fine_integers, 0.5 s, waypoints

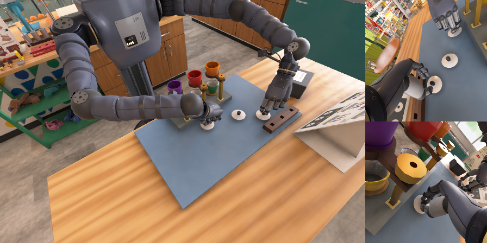R 548 33 39, 0 0 -100, -18 98 0, 7, tips 15 35 124, 24 58 125, 6 57 125, -10 40 63, -21 39 57. L 669 243 66, -1 0 -100, -34 94 0, 28, tips 15 -25 124, 24 -68 125, 6 -68 125, -10 -40 66, -21 -39 59. Base. Camera 860 -269 589, -54 32 -78, 61 78 -10
54839,3313,3937,2769,-31281,-25,723,1538,3532,12399,2385,5786,12537,566,5726,12482,-978,4011,6279,-2092,3905,5669,66903,24330,6622,5427,-30890,-2,2815,1511,-2500,12406,2357,-6813,12517,648,-6816,12501,-952,-3978,6550,-2144,-3927,5908,0,0,0

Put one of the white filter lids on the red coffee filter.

54868,3321,5750,2767,-31281,-27,0,1619,4550,12091,2284,5248,12356,583,5239,12294,-973,4005,5880,-2066,3912,5306,66903,24324,6628,5428,-30891,-1,2800,1522,-2470,12411,2357,-6761,12523,649,-6768,12514,-953,-3979,6563,-2130,-3928,5913,19,-3,2
